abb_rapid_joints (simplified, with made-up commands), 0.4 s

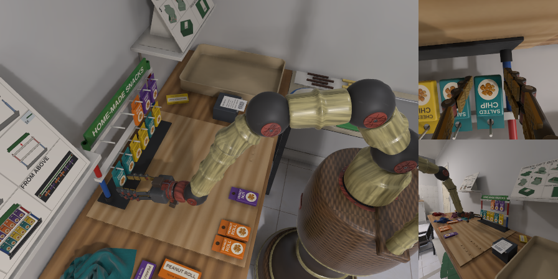R joints -16 42 47 70 20 -55 -4, 835 150 865, 96 -2 -28, 3 100 5, 59. Torso joints 262. Base. Camera 401 652 1832, 16 -63 -76, -96 -28 2
MoveAbsJ [-15.9,41.9,47.4,70.5,19.8,-54.9,-3.9], v10, fine, tool0;
g_MoveTo 58.9;
Set_torso [262.0];
Set_base [0.0,0.0,0.0];

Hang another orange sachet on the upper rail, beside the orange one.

MoveAbsJ [-13.0,29.4,48.2,81.9,6.4,-39.0,5.5], v150, fine, tool0;
